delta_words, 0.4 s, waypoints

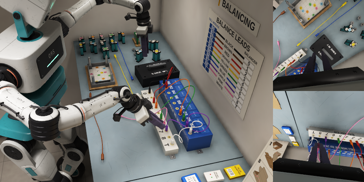R 106 852 832, 63 76 16, -24 -1 97, 10. L 51 790 1306, 9 100 -2, 24 0 97, 24. Base. Camera 982, 0 63 78, 100 0 0

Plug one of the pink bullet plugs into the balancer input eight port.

R right 28 down 45 away 9 tipaway 1 tipright 5 close 10 L right 0
